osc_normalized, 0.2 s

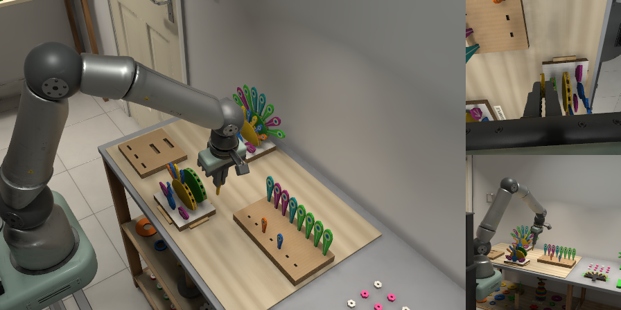R 465 -147 160, 0 18 -98, -100 1 0, 5. Camera 12 -855 971, 43 62 -65, 82 -58 0

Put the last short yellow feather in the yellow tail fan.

[-0.166, 0.166, 0.064, 0.122, -0.005, 0.013, 0.89]
